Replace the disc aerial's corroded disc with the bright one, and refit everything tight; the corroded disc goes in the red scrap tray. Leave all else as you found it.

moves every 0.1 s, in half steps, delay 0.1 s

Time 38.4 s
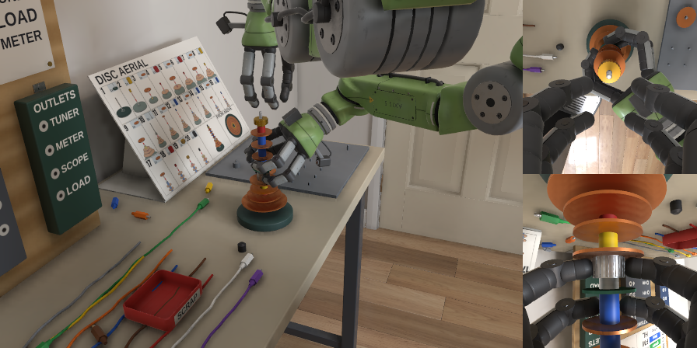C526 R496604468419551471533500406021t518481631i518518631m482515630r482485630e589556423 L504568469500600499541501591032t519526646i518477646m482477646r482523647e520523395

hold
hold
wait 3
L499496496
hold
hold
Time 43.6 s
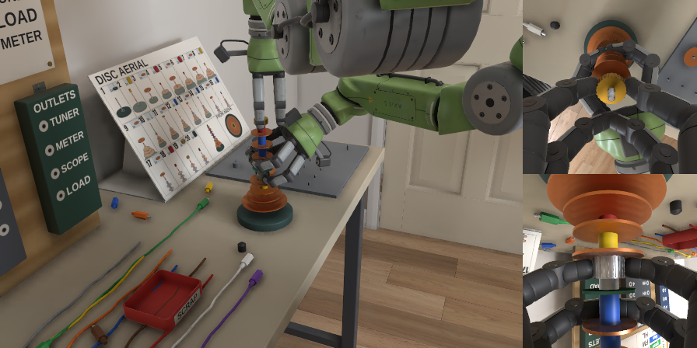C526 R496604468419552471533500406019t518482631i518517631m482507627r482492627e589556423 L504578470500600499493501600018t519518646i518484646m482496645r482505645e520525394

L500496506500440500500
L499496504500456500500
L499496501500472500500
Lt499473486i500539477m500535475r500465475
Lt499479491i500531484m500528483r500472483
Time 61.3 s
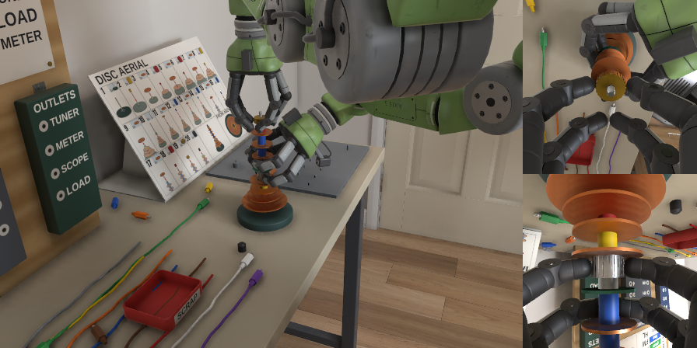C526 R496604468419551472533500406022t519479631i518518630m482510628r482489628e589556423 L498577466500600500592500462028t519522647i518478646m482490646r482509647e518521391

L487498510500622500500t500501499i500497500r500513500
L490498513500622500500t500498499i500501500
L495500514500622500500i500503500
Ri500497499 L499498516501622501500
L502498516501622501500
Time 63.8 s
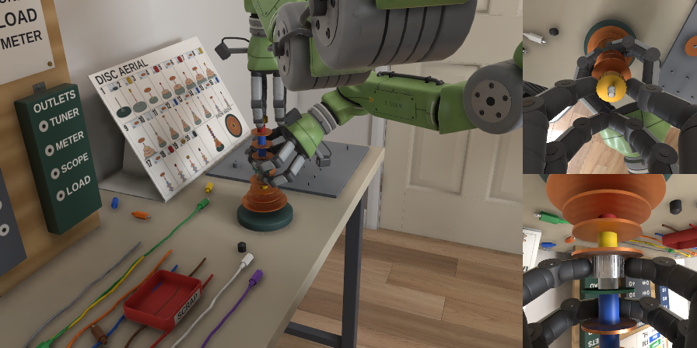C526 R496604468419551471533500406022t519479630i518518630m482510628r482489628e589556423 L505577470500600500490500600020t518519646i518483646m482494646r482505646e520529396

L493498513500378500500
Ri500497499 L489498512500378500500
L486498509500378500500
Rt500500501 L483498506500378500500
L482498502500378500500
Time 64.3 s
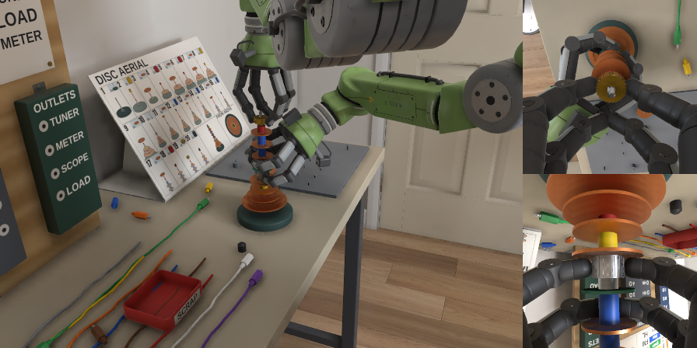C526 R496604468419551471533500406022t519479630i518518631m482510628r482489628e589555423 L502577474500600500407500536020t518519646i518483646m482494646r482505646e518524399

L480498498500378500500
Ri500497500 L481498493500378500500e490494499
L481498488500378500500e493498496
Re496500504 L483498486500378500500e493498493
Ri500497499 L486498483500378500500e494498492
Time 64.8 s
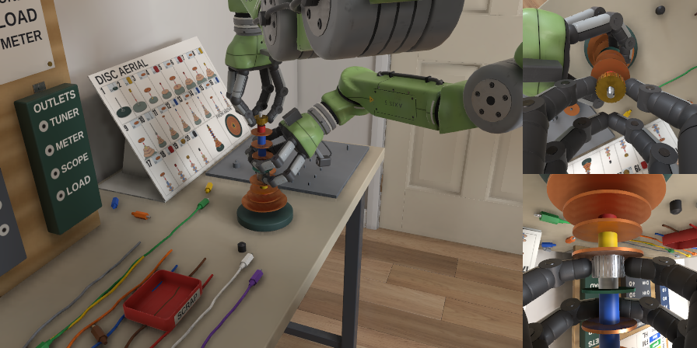C526 R496604468419551471533500406022t519480631i518518631m482510628r482489628e589556423 L498577474500600500419500441020t518518646i518482646m482494646r482505646e516522398

L490498479500378500500
Rt500499500 L494498477500378500500
L498498476500378500500
L502498477499378499500
L507498479499378499500
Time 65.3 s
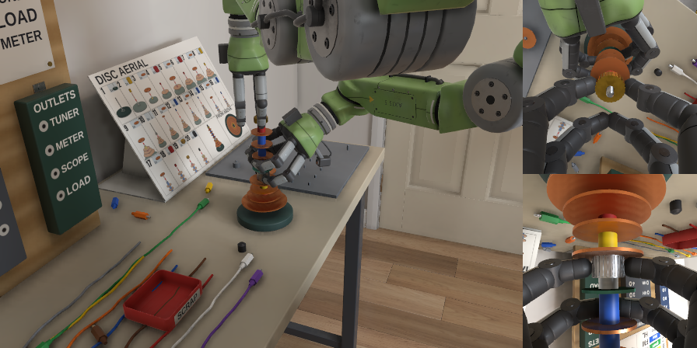C526 R496604468419551471533500406022t519479631i518518631m482510628r482489628e589555423 L496577469500600500528500404020t518518646i518482646m482494646r482505646e516522394

L511498480500378500500e503500489
Rt501500500i500497498 L514498483500378500500
L515498487500378500500
L518498490499378499500
L520498494499378499500
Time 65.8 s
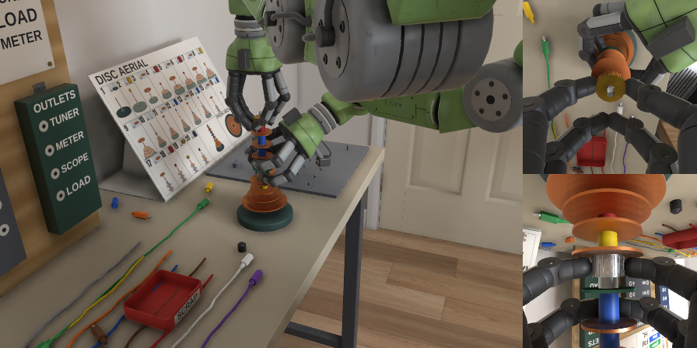C526 R496604468419551472533500406022t520479630i518518631m482510628r482489628e589555423 L499577465500600500598500482020t518518646i518482646m482494646r482505646e518520390

L518498498500378500500e507484501
Ri500498499e497504503 L516498501500390500500
L511498503500408500500
Rt499500501 L507498501500440500500
L504498499500474500500
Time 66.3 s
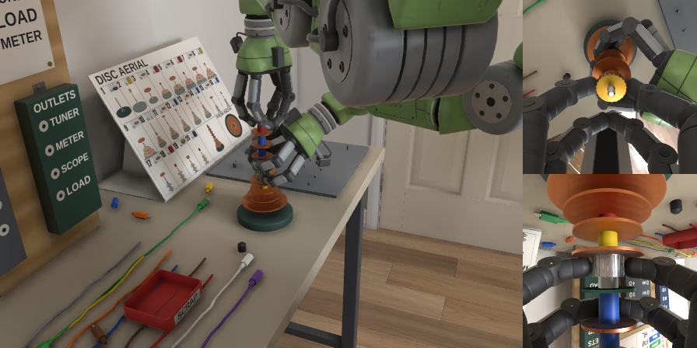C526 R496604468419551472533500406023t520479630i518518631m482510628r482489628e589556423 L503577466500600500577500564020t518519646i518483646m482494646r482505646e520516391

hold
hold
Ri500497499 L500498497
L499498496500506500500t501492497i499512495m500512494r500488494
L496498493500532500500t500497499i500504498m500504498r500496498
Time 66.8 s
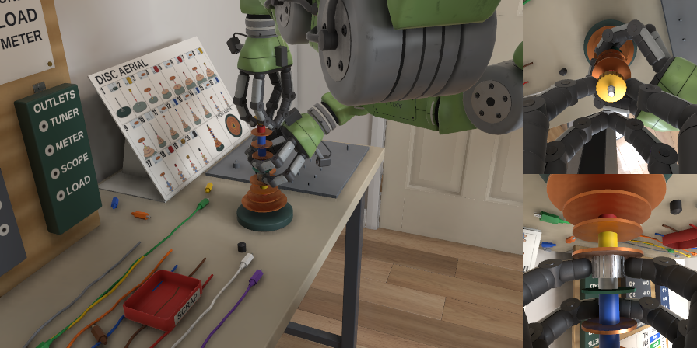C526 R496604468419551472533500406022t519479631i518518631m482510628r482489628e589556423 L503577466500600499575500566020t518519646i518483646m482494646r482505646e520516391

Rt500499500 L491498492500564500500t500501500i500499500m500499500r500501500
L487498490501592499500i500499500m500499500r500501500
L483498492501612499500t500502500i500499500m500498500r500502500
L482500496501620501500t500502500i500498500m500498500r500502500
L482500502501622501500t500506500i500495500m500493500r500507500
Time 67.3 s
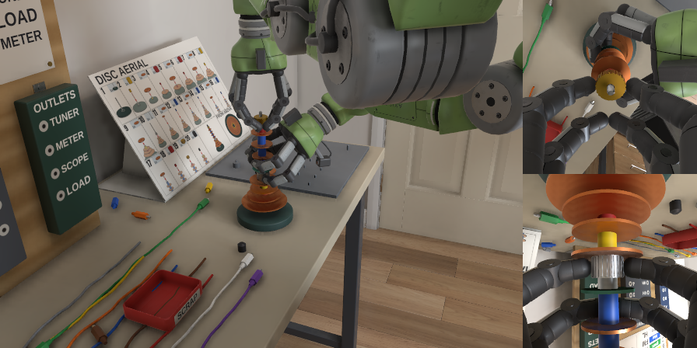C526 R496604468419551472533500406023t519479631i518517631m482510628r482489628e589556423 L500577465500600500600500499025t518521647i518480646m482491646r482507646e519519390

Re497496503 L483500506500622500500i500493500m500486500r500514500e489516514
Rt501501500 L486498509500622500500t500502500i500496500r500515500
L487498510500622500500t500499500i500499500
L490498513500622500500t500497500i500502500
L495498514501622501500t500498500
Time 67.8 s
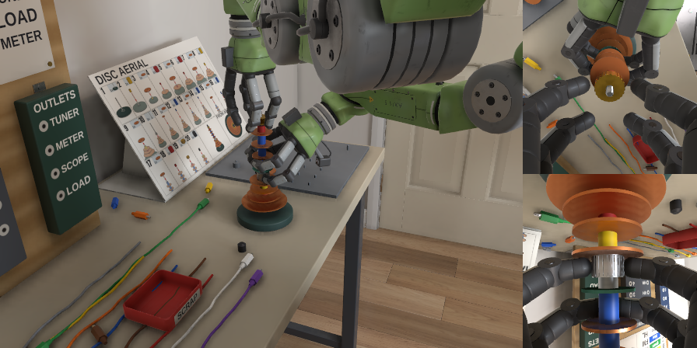C526 R496604468419551472533500406022t519479631i518518631m482510628r482489628e589556423 L496577468500600500544500410034t518525647i518475647m482478646r482522646e516522393

L499498516501622501500
L505498515500622500500
L507498515500622500500t500497500i500502500m500502500r500498500
Rt499500500 L512498514501622499500t500495500i500505500m500504500r500495500
Ri500498499 L516498510501622499500t500495500
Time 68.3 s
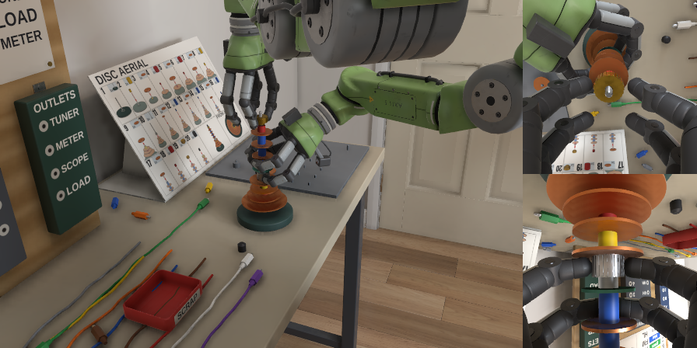C526 R496604468419551472533500406022t519479631i518518631m482510628r482489628e589556423 L497577473500600500430500428027t518521647i518478646m482479646r482522646e516521398

L517498505501622501500t500495500i500505500m500504500r500495500
L518500501501622501500t501500500i500500501m500504500r500495500
L518498498500622500500i500499500m500504501r500495500
L518498495500622500500m500504500r500495500
L518498493501622499500m500505500r500495500
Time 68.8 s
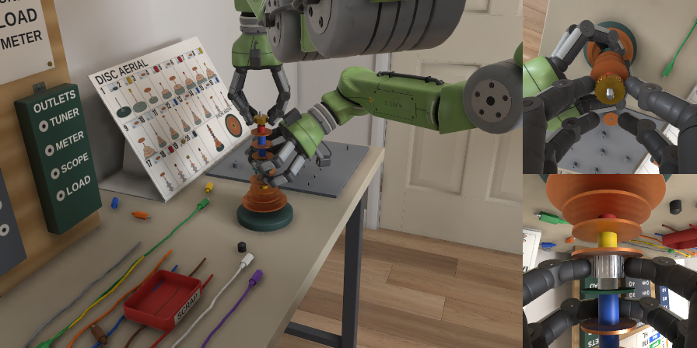C526 R496604468419551472533500406022t519479631i518518631m482510628r482489628e589556423 L501577474500600500402500520024t519520647i518479647m482484647r482515646e518523399

L517500486500622500500t499500500m500505500r500495500
L514498483500622500500m500505500r500495500
L511498480500622500500m500505500r500495500
L507498479500622500500m500505500r500495500
L502500477500620500500m500505500r500495500
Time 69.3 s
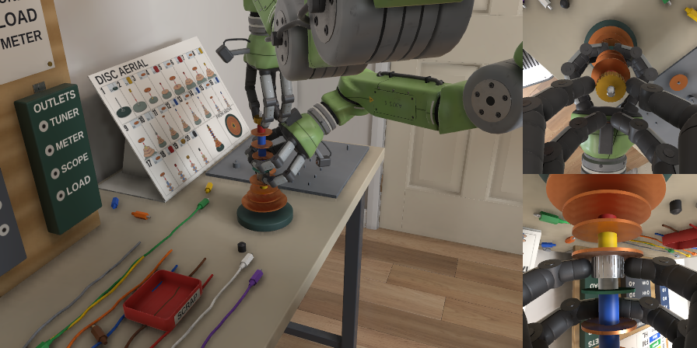C526 R496604468419551471533500406022t519479631i518518631m482510628r482489628e589556423 L505577471500600500474500597025t518521647i518479647m482491647r482508647e520527397

L500498480500604500500t500498500i500502500m500501500r500499500
L495498485500578500500t500493498i500508498m500506497r500494497
L497498494500516500500t500489496i500514495m500512493r500488493
Re497496503 L500500503500454500500t500487495i500516494m500516492r500484492e497498509
L502498510500410500500
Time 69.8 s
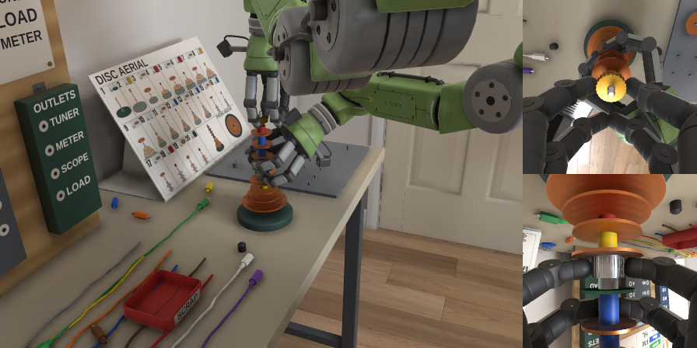C526 R496604468419551472533500406023t519479631i518518631m482510628r482489628e589555423 L505577469500600500523500597020t518519647i518482646m482494646r482505646e520531395

L500498514500388500500i500515495
L496498516500378500500
L490498513500376500500
L487498510500378500500i500515494
L485498507500378500500
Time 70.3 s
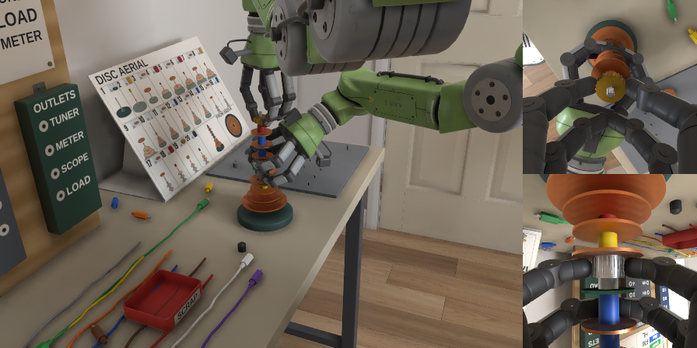C526 R496604468419551471533500406023t519479631i518518631m482510628r482489628e589555423 L503577473500600499426501568020t518518646i518482646m482494646r482505646e519525398

Re497496503 L483498503501378501500e490488507
L482498499501378501500e490492504
L482498496500378500500e489490503
L480498492500378500500
L481498488500378500500
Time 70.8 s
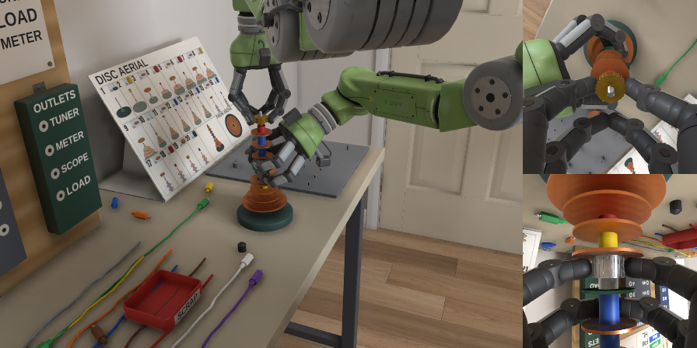C526 R496604468419551471533500406023t519479631i518518631m482510628r482489628e589555423 L499577474500600500403500475020t518518646i518482646m482494646r482505646e517523399

L486498483500378500500
L488498480500378500500
Ri500497500 L493498479500378500500
L495498479500378500500
Rt501500500 L500498477500378500500e500504486
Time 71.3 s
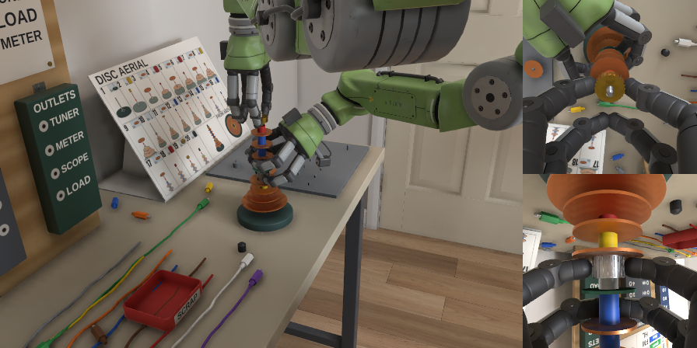C526 R496604468419551471533500406023t519479631i518518631m482510628r482489628e589555423 L496577471500600500480500402020t518518646i518482646m482494646r482505646e516522396

L505498477500378500500e501506484
L507498479500376500500
L511498483500376500500
Ri500498499 L515498484500378500500
L517496488500378500500
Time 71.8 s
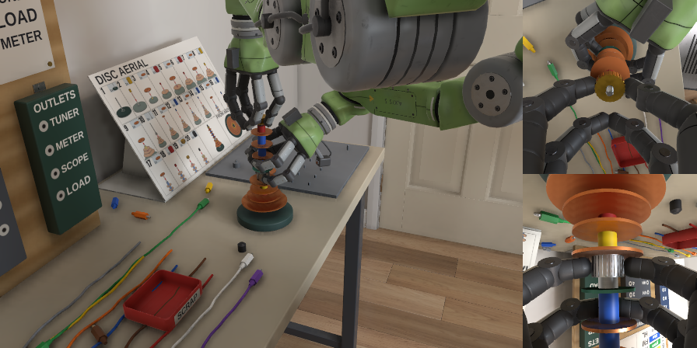C526 R496604468419551471533500406022t520479630i518518631m482510628r482489628e589553423 L497577466499600500579500439020t518518646i518482646m482494646r482505646e517522392

Rt499500500 L518498493501378499500
Re497500503 L518500495501378499500e507486498
Ri500498498e497502503 L517498500500382500500e506486503
L514498503499396499500e504484507
L511498503500416500500
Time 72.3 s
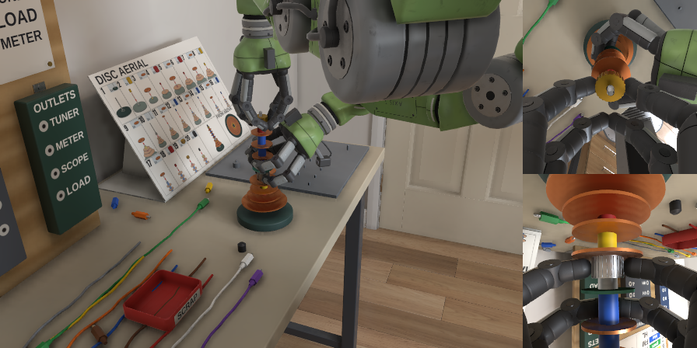C526 R496604468419551471533500406022t519479631i518518631m482510628r482489628e589554423 L502577466500600500588500548020t518518646i518482646m482494646r482505646e520517390

Ri500498499 L506498500500450500500
hold
hold
hold
L500494497
L500492497
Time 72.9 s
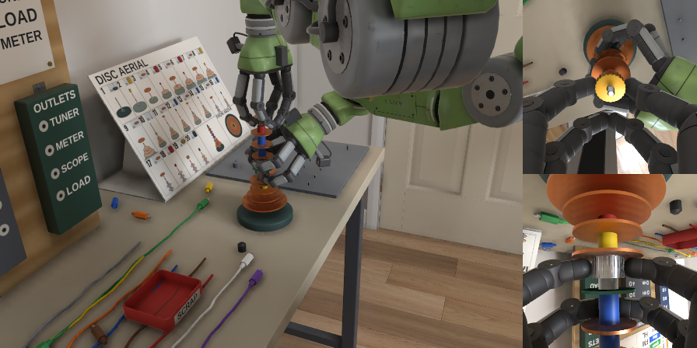C526 R496604468419551471533500406023t519479630i518518630m482510628r482489628e589554423 L503576467500600500575500566020t518518646i518482646m482494646r482505646e520516391

Ri500497500
hold
hold
L500486497
L500474497
L500466497
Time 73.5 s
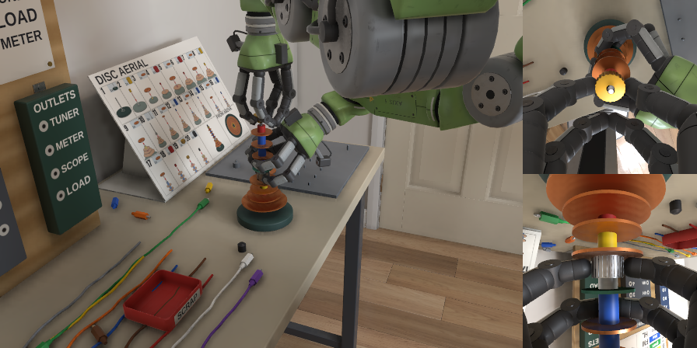C526 R496604468419551471533500406022t519479630i518518631m482510628r482489628e589554423 L503574467500600500575500566020t518518646i518482646m482494646r482505646e520514391

L500464497
Ri500498499 L500464497
L499470496
L501482496
hold
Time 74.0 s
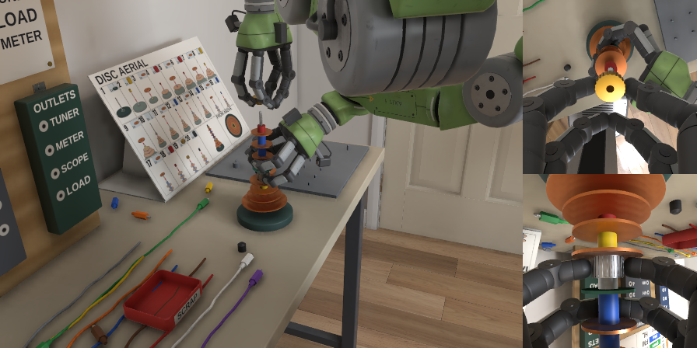C526 R496604468419551471533500406022t519479630i518518631m482510628r482489628e589553423 L503567467500600500575500566020t518518646i518482646m482494646r482505646e520511391

L500498497
hold
hold
hold
Rt500496500i500503499m500507500r500493500 L484498482500496500500
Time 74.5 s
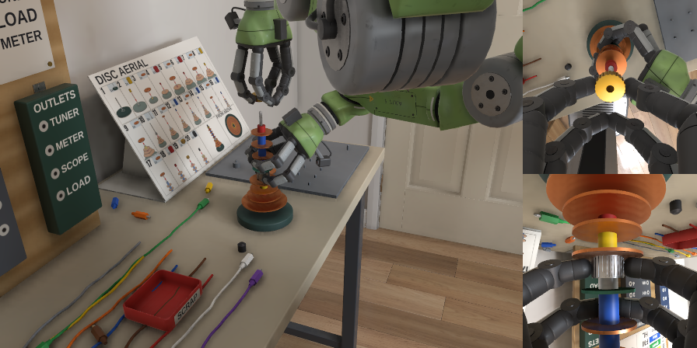C526 R496604468419551471533500406022t519479630i518518631m482510628r482489628e589554423 L503566466500600500575500566020t518518646i518482646m482494646r482505646e520510391

Rt500492501i500509499m500515502r500486502 L467498465500492500500
Rt500494501i500510499m500515502r500486502 L448498447500488500500
Rt500498500i500507500e500518500 L435500435500484500500e487504479
Rt500500501m500505501r500495501e500516500 L428504428500482500500e474522452
Rt500501499i500500501 L427510426500480500500e477528452
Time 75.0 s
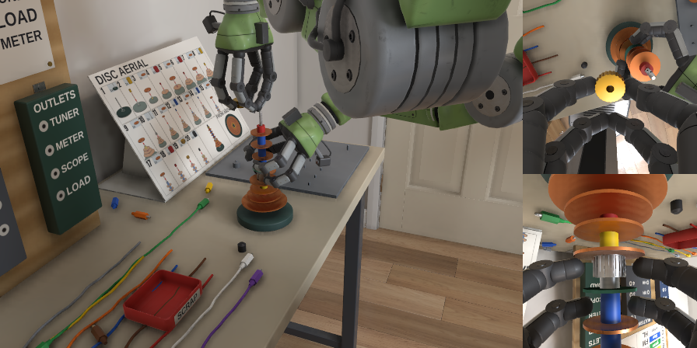C526 R496604468419551472533500406038t519473631i518527630m482525630r482475630e589556423 L491566455500600499568500573020t518518646i518482646m482494646r482505646e515514381

Re497492503 L432530432500478500500e478532457
Ri500499500 L444558443500478500500
L460580458499478501500
R503498500 L474592475499478501500
R520498505 L487600487499480501500
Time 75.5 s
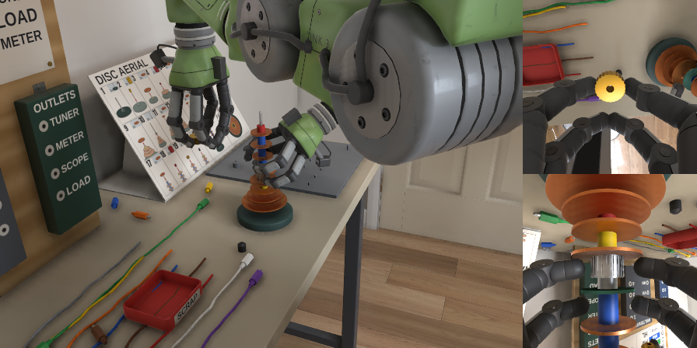C526 R496604468419551471533500406037t519474630i518527631m482526630r482474631e589555423 L477577442500600500554500584020t518518646i518482646m482494646r482505646e512521372

R538496512 L496602496501482501500
R550496515 L503602500501482501500
R554496516499500499500t500502500i500497500m500498500r500502500 L504602501501482501500
R555490517494504497500i500497499m500497499r500504499 L504596501501484501500
R551484516486508495500i500498500m500498500r500502500 L503586500501486501500
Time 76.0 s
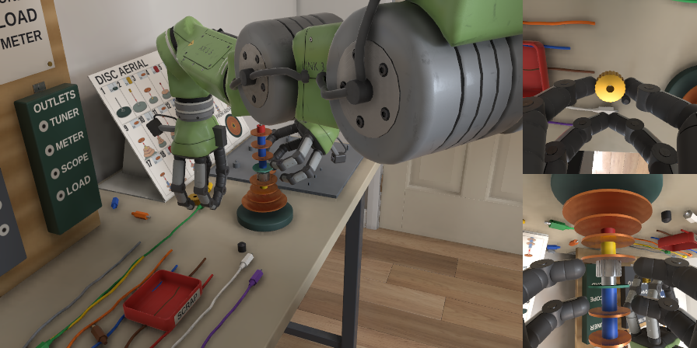C526 R505603471419552472533500406036t519474630i518526631m482526630r482474631e592556423 L476605440501600499538501592020t518518646i518482646m482494646r482505646e511531373

R534480511470518491500t500502500i500496499m500496499r500504499 L503568500501490501500
R516476507456526485500t500505498i500492497m500492497r500508497 L501548501501494501500
R506474503447532480500t499500500i500499500m500499500r500501500 L500532500
R504474501443534478500t500499500i500503501m500503501r500497501 L501526499501498501500
R504476501443536478500t500498501m500505502 L503524497
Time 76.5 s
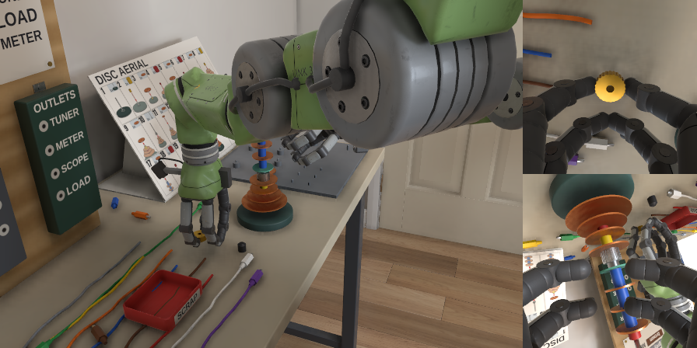C526 R513598475420552471510464407026t518478630i518520629m482520629r482480629e595554423 L476622441500600499531501595020t518518646i518482646m482494646r482505646e510536375

R504478501443536478500 L501522499
R504480501443536478500 L500512497
R504482501443536478500
R504484501443536478500
R504484501443536478500
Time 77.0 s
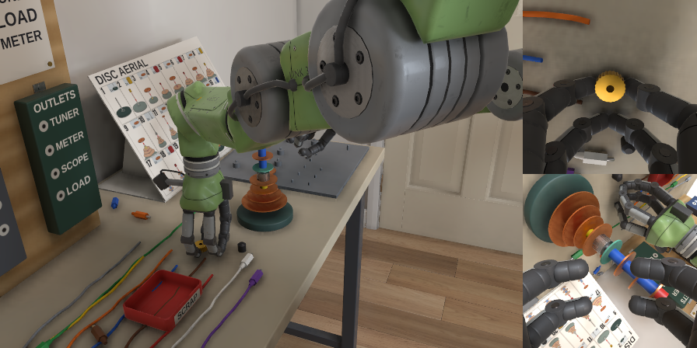C526 R514593476421553470472425440031t518476630i518524630m482524630r482476630e595551424 L476626441500600500530500595020t518518646i518482646m482494646r482505646e509537376

R504484501443536478500
R503486500443536475500
R503486500443536475500 L501500499
R501486499444536477500
R501488499444536477500
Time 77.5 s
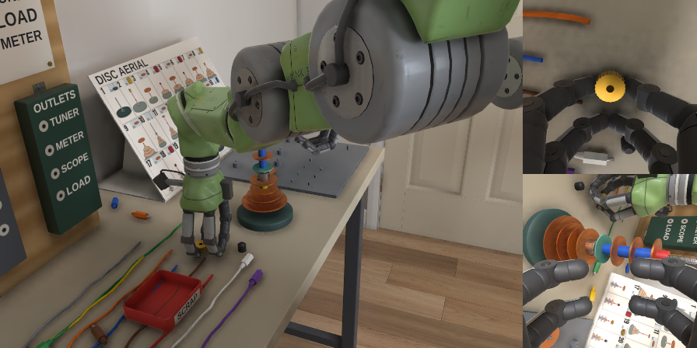C526 R515590476422554469446417491031t518476630i518524630m482524630r482476630e595548425 L476626441500600500530500595020t518518646i518482646m482494646r482505646e509537376

R501488499444536477500
R501486499444538477500
R501486499446538475500
R500486497446538475500
R499486496446538475500
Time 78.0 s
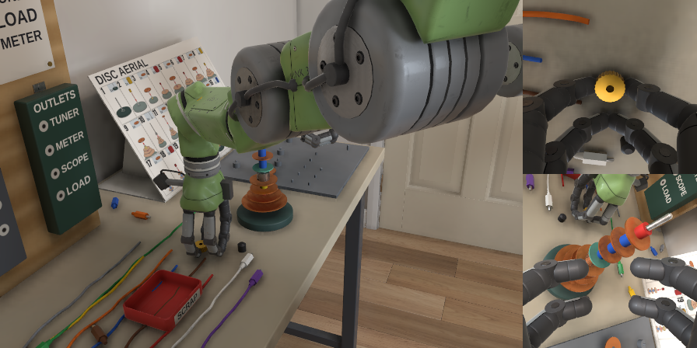C526 R515587477423555468437440550031t518476630i518524630m482524630r482476630e594544426 L476626441500600500530500595020t518518646i518482646m482494646r482505646e509537376

R497484494444538477500
R496484493447538477500
R491486492452534478500
R483486489460530481500
R470490485474518489500
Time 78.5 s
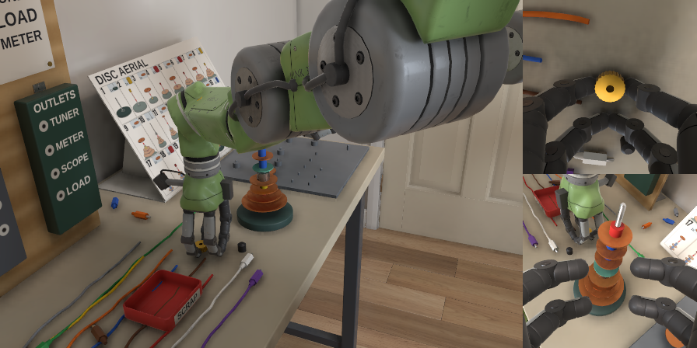C526 R514583476424556467453487587031t518476630i518524630m482524630r482476630e594539426 L476626441500600500530500595020t518518646i518482646m482494646r482505646e509537376

R463494481490508496500 Lt500492497i499513496m500512495r500489495
R473498485497502500500 Lt500497499i500504499m500504498r500496498
R490498493 Lt500501500i500499500m500499500r500501500
Lt500501500i500499500m500499500r500501500
Lt500502500i500498500m500498500r500502500
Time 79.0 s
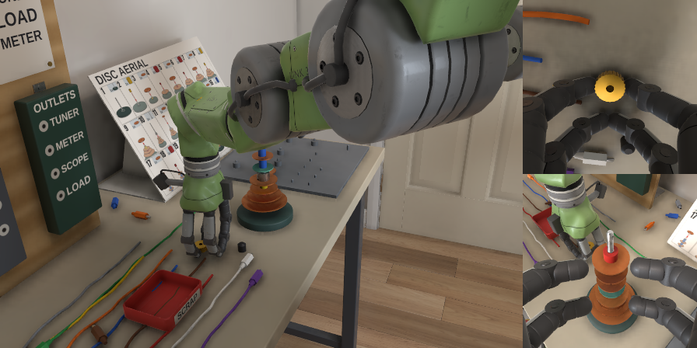C526 R507582473424556467460500592031t518476630i518524630m482524630r482476630e591538426 L476626441500600500530500595022t518519646i518480646m482492646r482506646e509537376

Lt500502500i500498500m500498500r500502500
Lt500506500i500494500m500493500r500507500
Lt500512500i500488500m500483500r500517500
Lt500513500i500487500r500517500
Lt500511500i500488500r500513500
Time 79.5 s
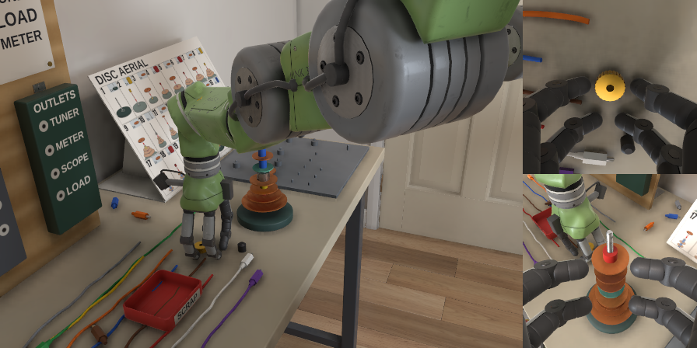C526 R507582473424556467460500592031t518476630i518524630m482524630r482476630e591538426 L476626441500600500530500595038t518528646i518473646m482482646r482516646e509537376

Lt500501500i500491500m500494500
Lt500495500r500504500
Lt500493501i500497501m500497501r500503501
Lt500499500
Lt500497500i500508501m500499501r500501501
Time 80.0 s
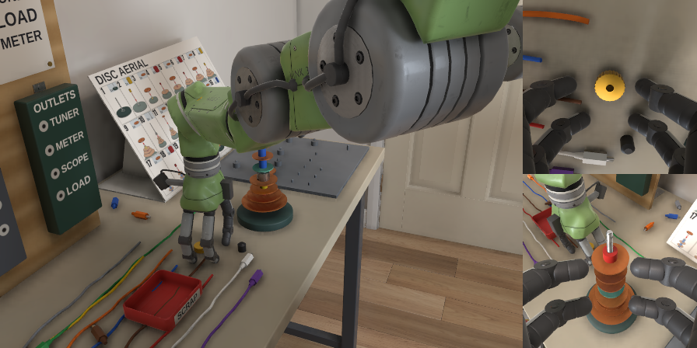C526 R507582473424556467460500592031t518476630i518524630m482524630r482476630e591538426 L476626441500600500530500595050t518529647i518463647m482473647r482527647e509537376

L500498497t500497499i500503499m500503499r500497499
L500488497t500492498i500510498m500510497r500490497
L501476499t500488497i500514497m500516495r500484495
L501458499t500489497i500515497m500515496r500485496
L500446500500504500500t500505502i500501502m500492503r500508503
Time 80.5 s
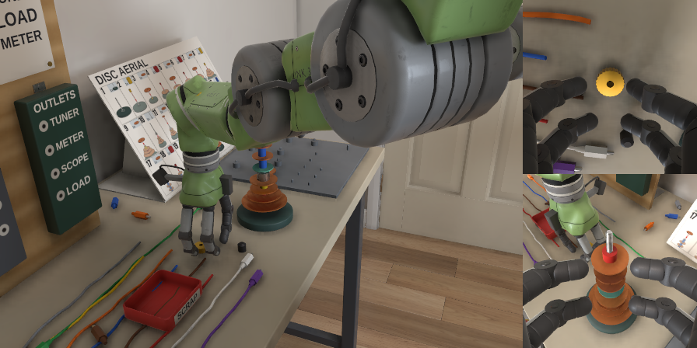C526 R507582473424556467460500592031t518476630i518524630m482524630r482476630e591538426 L476622441500600500530500595024t518517644i518478644m482487643r482513643e510536375

L496432507500516500500m500487504r500513504
L492420517500530500500
L488406530500548500500
L484398537499560499500
L481394540499566499500
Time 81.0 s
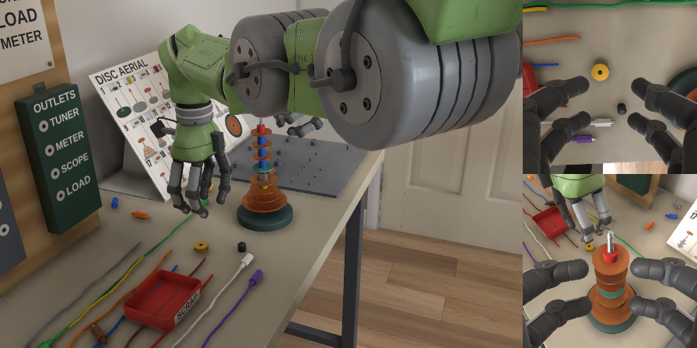C526 R507582473424556467460500592031t518476630i518524630m482524630r482476630e591538426 L473600447500600500559500580036t518526647i518474647m482474647r482526647e508527378

L482394538500566500500
L484394537500566500500
L484394537500562500500e481444540
L484396534500558500500e481442540
L485404530500554500500
